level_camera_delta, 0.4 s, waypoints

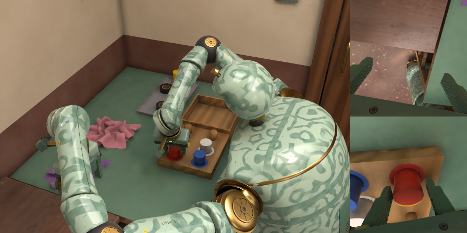R -24 896 1018, 8 92 37, -98 0 22, 53. L -249 731 687, 0 100 0, 47 0 88, 110. Base. Camera 955, -2 59 80, 100 3 0

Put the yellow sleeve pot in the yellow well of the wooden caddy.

R500458514500500500505 L500500500500500500500 B500500500
